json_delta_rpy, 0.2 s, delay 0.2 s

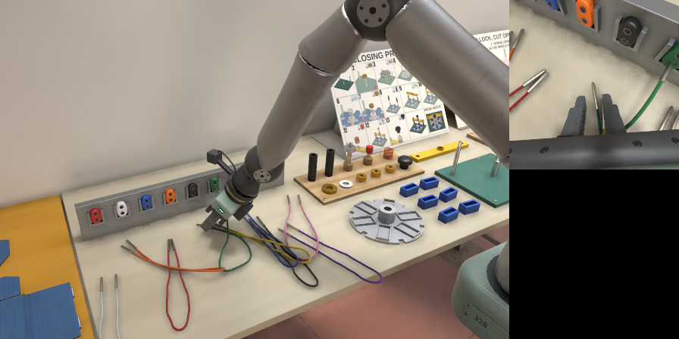R 386 -521 23, 36 -47 -81, -80 -60 0, 21. Camera 663 232 606, -40 -77 -49, -89 46 0

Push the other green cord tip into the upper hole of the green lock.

{"arm": {"position": {"x": -0.2, "y": 0.4, "z": -0.4}}}
